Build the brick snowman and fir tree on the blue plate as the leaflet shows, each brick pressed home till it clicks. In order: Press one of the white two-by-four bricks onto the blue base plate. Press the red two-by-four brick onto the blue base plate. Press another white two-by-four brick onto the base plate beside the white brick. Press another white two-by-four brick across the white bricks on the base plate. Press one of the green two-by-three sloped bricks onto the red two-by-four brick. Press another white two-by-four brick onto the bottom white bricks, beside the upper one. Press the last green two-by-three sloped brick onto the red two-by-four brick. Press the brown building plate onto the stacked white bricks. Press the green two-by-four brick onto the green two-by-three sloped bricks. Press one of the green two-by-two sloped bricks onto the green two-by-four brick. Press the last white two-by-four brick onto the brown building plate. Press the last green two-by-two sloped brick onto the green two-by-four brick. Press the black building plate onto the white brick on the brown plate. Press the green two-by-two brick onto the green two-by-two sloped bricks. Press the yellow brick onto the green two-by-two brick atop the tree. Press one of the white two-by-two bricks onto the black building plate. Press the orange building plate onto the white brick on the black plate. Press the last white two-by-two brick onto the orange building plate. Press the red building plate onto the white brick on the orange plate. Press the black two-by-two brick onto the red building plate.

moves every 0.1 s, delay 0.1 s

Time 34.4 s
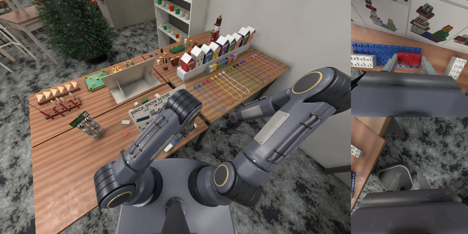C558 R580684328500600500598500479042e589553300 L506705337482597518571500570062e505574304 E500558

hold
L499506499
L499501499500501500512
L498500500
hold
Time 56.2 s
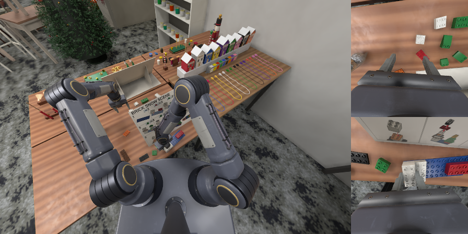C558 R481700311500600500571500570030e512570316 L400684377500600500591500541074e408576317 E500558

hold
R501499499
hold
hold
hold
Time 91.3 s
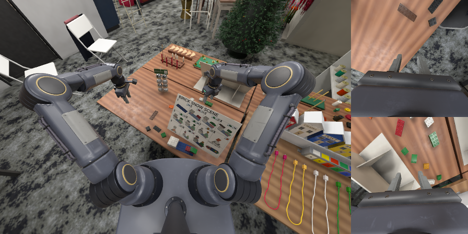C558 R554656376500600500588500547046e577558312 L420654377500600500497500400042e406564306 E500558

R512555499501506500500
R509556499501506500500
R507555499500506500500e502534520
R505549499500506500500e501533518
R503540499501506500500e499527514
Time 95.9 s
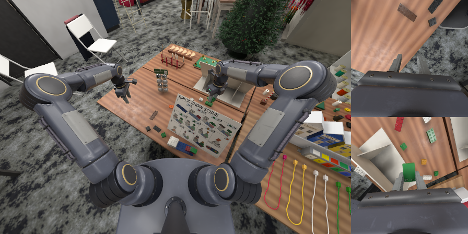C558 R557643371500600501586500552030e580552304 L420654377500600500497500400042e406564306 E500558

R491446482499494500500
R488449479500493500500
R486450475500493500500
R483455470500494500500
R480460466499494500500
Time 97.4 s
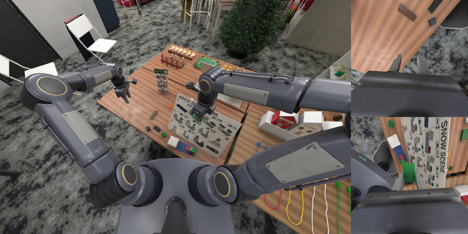C558 R528626321501600500564499577030e577534269 L420654377500600500497500400042e406564307 E500558

R489551481500494500500
R491553483500494500500
R492554485500493500500
R494554488500494501500e483517548
R495555491501494500500e477520550
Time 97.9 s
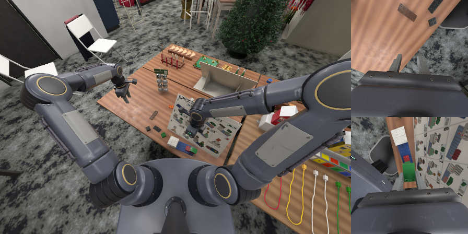C558 R523653313501600500555500584030e572537285 L420654377500600500497500400042e406564307 E500558

R496555493501494500500e469523548
R497555494501494500500e460525546
R498554495500494500500e453527542
R499547496500494500500e452526533
R500539498501494500500
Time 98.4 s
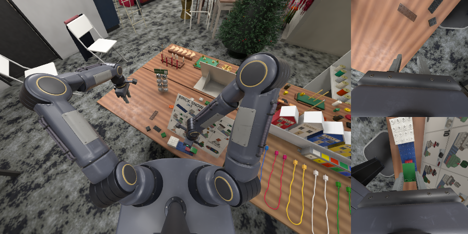C558 R521682310500600500546500589030e554549309 L420654377500600500497500400042e406564306 E500558

R501527498501495501500
R501517499500496500500
R500508500500498500500
R501504499
R501501499
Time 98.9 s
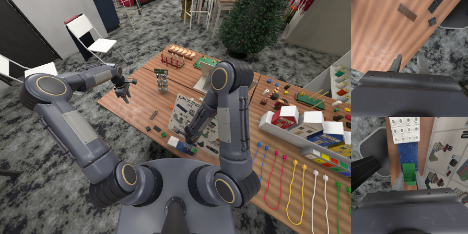C558 R521692309500600500540500592030e540558317 L420654377500600500497500400042e406564306 E500558

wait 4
R501500499
hold
hold
R500505499
R499510499
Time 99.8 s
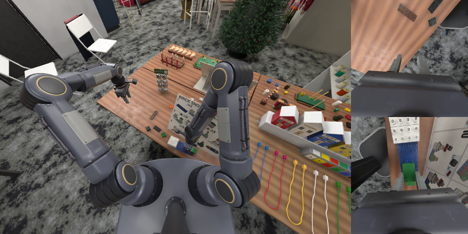C558 R521693309500600500540500592030e540558317 L420654377500600500497500400042e406564307 E500558

R500513499
R501513499
R502510499
R502507499
R502505499
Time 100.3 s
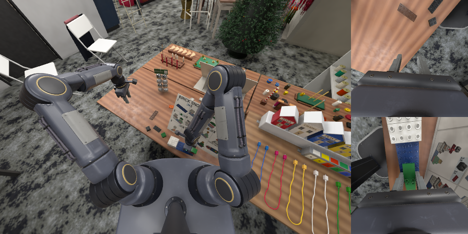C558 R521699309500600500540500592030e539565322 L420654377500600500497500400042e406564306 E500558

R501506499e501507505
R501505499e499506504
R501506499e500507504
R501506499e502508505
R501507499e501509505
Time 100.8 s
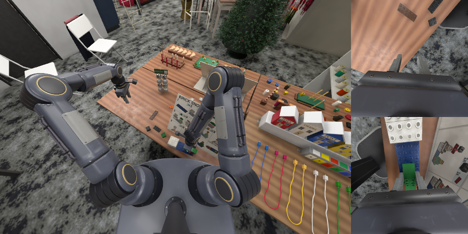C558 R521700309500600500540500592030e540567324 L420654377500600500497500400042e406564307 E500558

Re501509506
hold
hold
hold
R501504499
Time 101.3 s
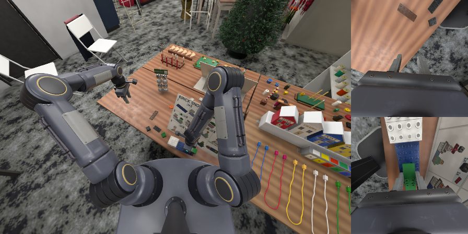C558 R521701310500600500540500592030e540567324 L420654377500600500497500400042e406564307 E500558

R501501499500500500512
R501500499
hold
hold
hold
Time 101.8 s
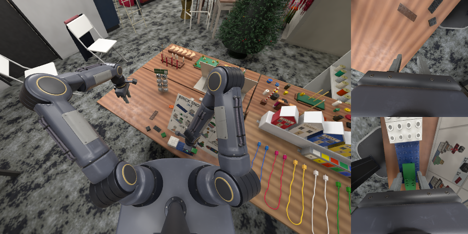C558 R521700309500600500540500592042e540567324 L420654377500600500497500400042e406564307 E500558

hold
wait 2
R501489499 L502496499500501500540
R502479500 L503493499500502500540
R504471506501498500500e503468476 L506490499500503500540
R507469513501497500500e526472479 L510491500500504500540
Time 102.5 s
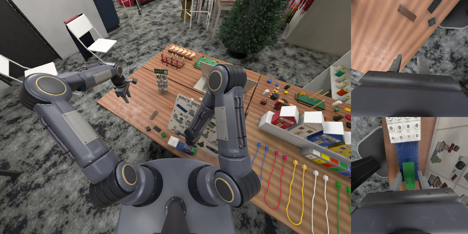C558 R522696309500600500540500592042e539562320 L420653377500600499495499400042e406563306 E500558

R511463519500495500500e553476481 L516493501500504500540
R514457522499493500500 L519497502500504500540
R515455523499491500500 L521501501500504500528
R514455523500490500500 L520505501500504500500
R513458522500490500500 L518508501501503500500
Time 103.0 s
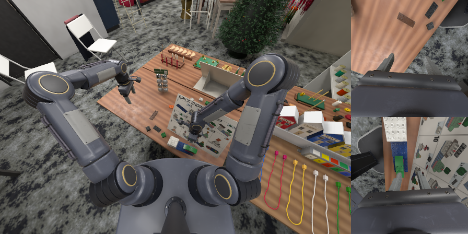C558 R527677320500600500531500595042e563549308 L427650378501600499488499401082e408563308 E500558

R513458523500490500500 L518510501501503500500
R513460522500490500500 L518511501500503500500
R512462521500491500500 L517512501500504500500
R511464520500492500500 L515513501500504500500
R510465520500493500500 L514515500500504500500
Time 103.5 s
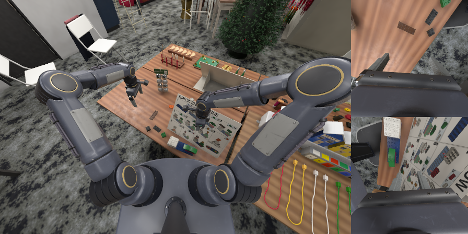C558 R533656331500600500514500599042e577543294 L437656379500600500482500402110e412565312 E500558

R511467521500493499500 L514516500500504500500
R512469522500493499500 L513515500500504500500
R513472524500493500500 L512516501501503500500
R514476525500494500500 L511516501501503500500
R516481528500494500500 L511517500500504500500
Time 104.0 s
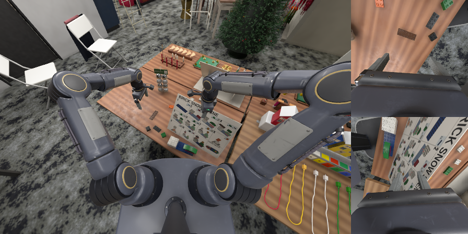C558 R539639343500600500502500600042e580542289 L443664380500600500476500403110e414569316 E500558

R518486530500494500500 L510517500500504500500
R519493532501493501500 L509518500500503500500
R520500533501493501500 L508518500500503500500
R519509531500492500500 L507518500500504500500
R518517530500492500500 L507519500501504500500
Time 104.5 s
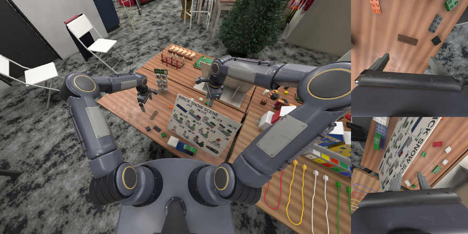C558 R547633359499600500490500600042e583546294 L448673381500600500470500405110e417574321 E500558

R514527526500492501500 L506519500501504500500
R512535522501492501500 L506519499500504500500
R510542517501491501500 L505519500500504500500
R508544513501492501500e508529523 L505519500500503500500
R506544510500493501500 L503519499500503500500
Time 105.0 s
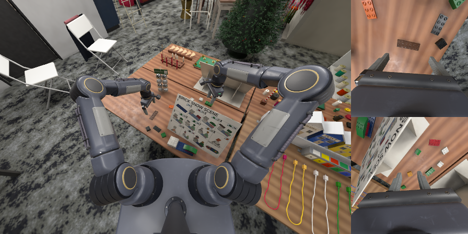C558 R555648372498600499475500597042e585557306 L451684381500600500463500407110e419580325 E500558

R505542508500494500500 L503519499500504500500
R504542506501494499500 L502520499501504500500
R504542506501495499500 L502520499501504500500
R503540505501496499500 L501517499500503500500
R503537504501497498500 L501515499500503500500
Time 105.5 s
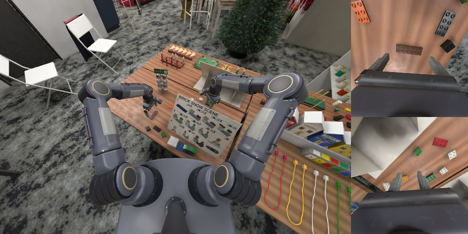C558 R557671376498600499465500594042e587570316 L453694381500600500457500410110e420587328 E500558

R503527502 L500510500500503500500
R502517501501499499500 L500506499
R501508500 L499502499500501500500
hold
L500499499
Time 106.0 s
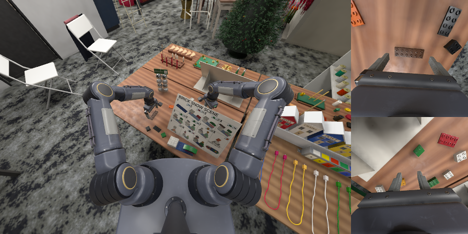C558 R559684378500600500462500592042e586578321 L453699381500600500454500411110e421590329 E500558

hold
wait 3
R499499500
hold
hold
hold
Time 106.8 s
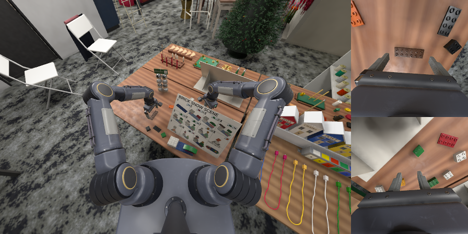C558 R558684378500600500462500592042e586578321 L453699381500600500453500412110e421590329 E500558

L500506500e498510502
L500514500
L500518500
R500499499 L500516500
L500512499
L500509499501500500460
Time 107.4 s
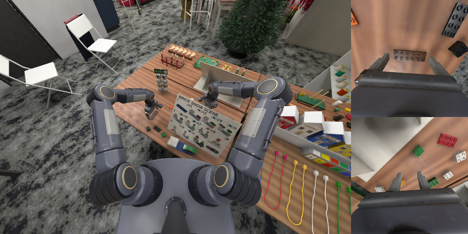C558 R558684378500600500462500592042e586578321 L453705381500600500453500412110e421596330 E500558

L500504499501500500460
L500502499500500500460
L500500499500500500460
L500500499500500500460
L500500499500500500490
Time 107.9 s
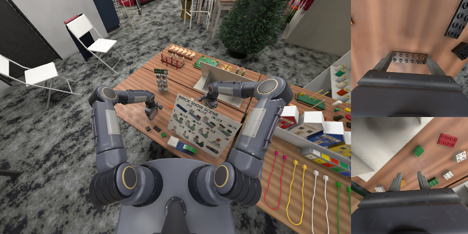C558 R558684378500600500462500592042e586578321 L453708381500600500453500412095e422598331 E500558

L500500499500500500490
L500500499500500500490
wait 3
L500494499
L500488499500499500500
L501480498500494500500
L503477494500489500500
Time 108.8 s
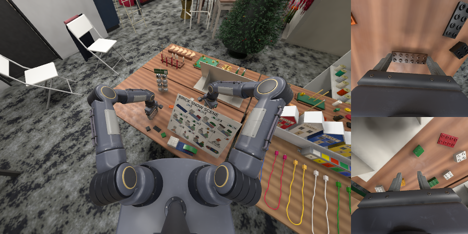C558 R558684378500600500462500592042e586578321 L453705381500600500455500411095e421596330 E500558

L507475488500485500500
L511475483500482500500
L515478478500481500500
L517482474500481500500
L518485472500481500500
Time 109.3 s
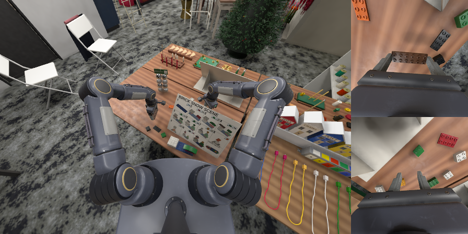C558 R558684378500600500462500592042e586578321 L458694374500600500482500402095e423583327 E500558

L519488472500481500500
L518490472499481500500
L519492471499481500500
L519493470500481500500
L519495470500481500500
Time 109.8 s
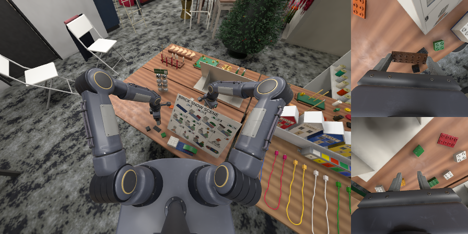C558 R558684378500600500462500592042e586578321 L468688360500600500516500401095e430571324 E500558

L520495471500481500500
L520496471500481500500
L520497471500481500500
L519498470500481499500
L519499470500482499500
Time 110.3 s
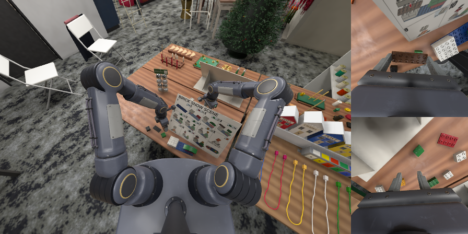C558 R558684378500600500462500592042e586578321 L478687345500600500548500412095e442563321 E500558

L519500470499481500500e525492494
L520501470499481500500e528493494
L519502470500481500500e531494492
L519503470500481500500
L519505471500481500500
